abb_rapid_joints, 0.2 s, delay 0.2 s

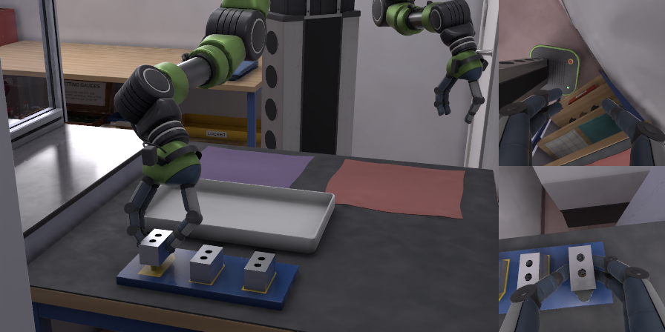R joints 53 32 56 47 -70 61, 557 -719 53, 36 -39 -85, -72 -69 0, 24, tips 0 -21 144, 12 20 146, -12 21 146. L joints -17 -39 138 -11 -63 -156, 278 168 69, -3 -6 -100, 100 6 -3, 57, tips 0 38 146, 12 -36 146, -12 -36 146. Torso joints 727. Base. Camera 1398 -1025 493, -82 45 -34, 48 88 0
T_ROB_R: MoveAbsJ [53.2,32.4,55.7,46.9,-69.5,61.4], vmax, fine, tool0;
T_ROB_R: g_MoveTo 24.4;
T_ROB_R: Set_thumb [0.0,-21.1,144.3];
T_ROB_R: Set_index [11.5,20.4,146.3];
T_ROB_R: Set_middle [-11.5,20.5,146.1];
T_ROB_L: MoveAbsJ [-17.5,-38.6,138.5,-11.3,-63.2,-156.0], vmax, fine, tool0;
T_ROB_L: g_MoveTo 57.3;
T_ROB_L: Set_thumb [0.0,38.0,145.8];
T_ROB_L: Set_index [11.5,-36.4,146.3];
T_ROB_L: Set_middle [-11.5,-36.4,146.3];
Set_torso [727.3];
Set_base [0.0,0.0,0.0];

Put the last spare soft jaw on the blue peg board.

T_ROB_R: MoveAbsJ [53.2,32.7,53.2,47.6,-68.0,59.6], vmax, fine, tool0;
T_ROB_R: g_MoveTo 9.8;
T_ROB_R: Set_thumb [0.0,6.9,132.1];
T_ROB_R: Set_index [11.5,-4.6,135.4];
T_ROB_R: Set_middle [-11.5,-3.4,136.1];
T_ROB_L: MoveAbsJ [-17.3,-38.6,138.5,-11.2,-63.2,-156.2], vmax, fine, tool0;
T_ROB_L: g_MoveTo 57.6;
T_ROB_L: Set_thumb [0.0,38.1,146.4];
T_ROB_L: Set_index [11.5,-36.7,146.4];
T_ROB_L: Set_middle [-11.5,-36.7,146.4];
Set_base [0.2,0.0,0.0];
